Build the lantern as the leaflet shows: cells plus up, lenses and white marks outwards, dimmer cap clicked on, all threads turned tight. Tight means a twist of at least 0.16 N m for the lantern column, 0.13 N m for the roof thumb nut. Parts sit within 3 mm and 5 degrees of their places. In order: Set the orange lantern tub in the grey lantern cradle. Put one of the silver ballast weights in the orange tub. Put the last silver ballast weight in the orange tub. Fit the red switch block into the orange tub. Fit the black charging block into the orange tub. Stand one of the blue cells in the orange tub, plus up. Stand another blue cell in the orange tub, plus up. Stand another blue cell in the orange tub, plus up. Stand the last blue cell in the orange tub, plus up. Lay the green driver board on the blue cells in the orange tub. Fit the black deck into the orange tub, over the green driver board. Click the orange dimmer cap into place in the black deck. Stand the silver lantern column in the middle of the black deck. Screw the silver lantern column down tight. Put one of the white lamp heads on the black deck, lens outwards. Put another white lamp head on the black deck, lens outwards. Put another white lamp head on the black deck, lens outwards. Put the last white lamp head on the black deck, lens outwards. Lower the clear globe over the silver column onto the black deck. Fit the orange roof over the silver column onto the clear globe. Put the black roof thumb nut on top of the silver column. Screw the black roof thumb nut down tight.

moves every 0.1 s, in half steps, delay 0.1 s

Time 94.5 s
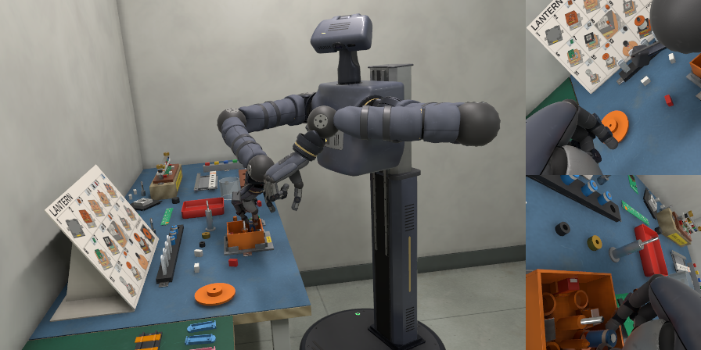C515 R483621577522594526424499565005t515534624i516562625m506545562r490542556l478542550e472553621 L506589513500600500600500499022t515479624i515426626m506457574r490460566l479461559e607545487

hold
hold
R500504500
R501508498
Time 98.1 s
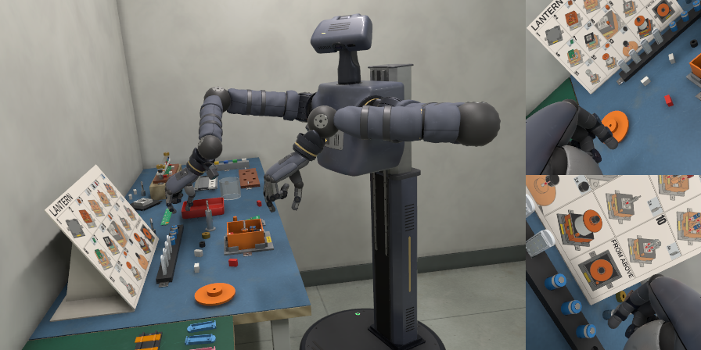C515 R425613594487594532408500461014t515526624i515568625m506543574r490540566l479539559e458538664 L506589513500600500600500499022t515479624i515426626m506457574r490460566l479461559e607545487

R486504504
R500500500499498502500
hold
hold
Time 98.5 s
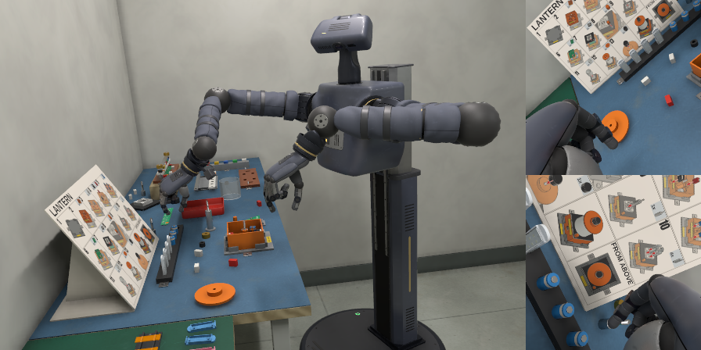C515 R423613594485594531409500458014t515526624i515568625m506543574r490540566l478539560e458539666 L506589513500600500600500499022t515479624i515426626m506457574r490460566l479461559e607545487

R492524504t500498500i500502500
R485548506
R489556504
R493546502e498524490
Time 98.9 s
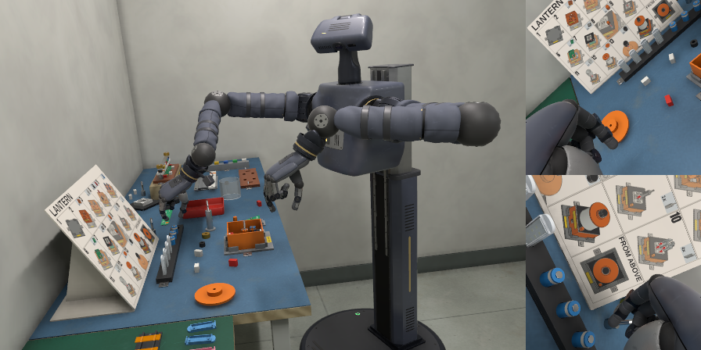C515 R421621595485594531409500458017t514524624i515569625m506543574r490540566l478539560e458544665 L506589513500600500600500499022t515479624i515426626m506457574r490460566l479461559e607545487

R497534500e499514492
R500524500e500510497
R502514501
hold
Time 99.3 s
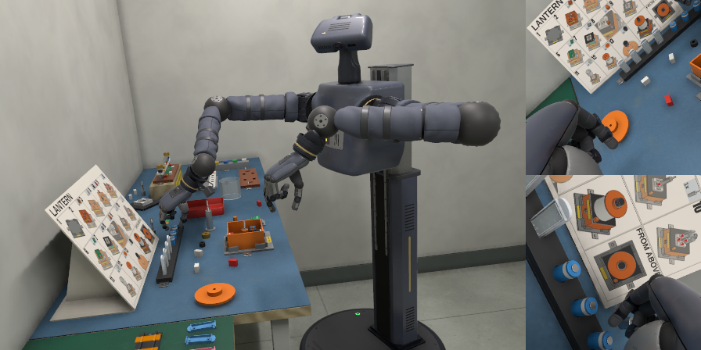C515 R420627595485594531409500458017t514524624i515570625m506543574r490540566l478539560e457546664 L506589513500600500600500499022t515479624i515426626m506457574r490460566l479461559e607545487

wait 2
R500500500t500509500i500493500
R500502500t501512500i501490500
Ri501489500
Rt500503499i500497499
